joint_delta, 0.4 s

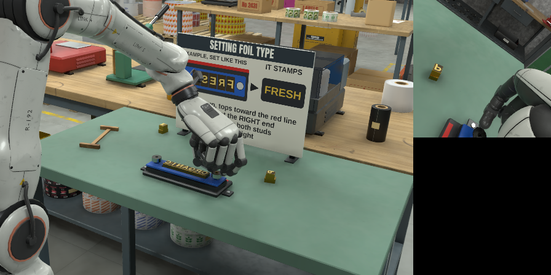R joints 8 10 108 -63 82 87, 535 -206 46, 1 0 -100, -21 -98 0, 6, tips 25 47 155, 26 86 158, 9 64 89, -14 61 80, -31 59 73. Torso joints 413. Base. Camera -450 -521 553, 88 31 -37, 35 -94 4

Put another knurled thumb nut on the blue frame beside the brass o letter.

R533672266495886643494t500508496i501489495m500500500r500500500l501500500 B500500500
